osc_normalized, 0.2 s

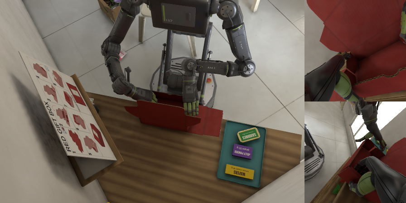R 445 -95 883, 1 0 -100, -15 99 0, 29, tips 16 28 123, 21 73 125, 4 71 125, -12 75 122, -28 70 109. L 439 118 885, 29 8 -95, -92 -24 -30, 96, tips 15 36 106, 21 -129 108, 4 -130 109, -13 -130 105, -30 -123 86. Base. Camera 1025 225 2315, -37 -19 -91, -25 96 -9

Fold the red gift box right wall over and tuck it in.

[0.002, 0.000, 0.019, 0.001, -0.002, 0.071, 0.46, 0.001, 0.009, 0.000, 0.000, 0.000, 0.000, 0.000, 0.000, 0.000, 0.000, -0.007, 0.000, 0.000, 0.000, 0.000, 0.000, 0.000, 0.000, 0.000, 0.000, 0.000, -1.00, 0.000, 0.000, 0.000, 0.000, 0.000, 0.000, 0.000, 0.000, 0.000, 0.000, 0.000, 0.000, 0.000, 0.000, 0.000, 0.000, 0.000, 0.000]
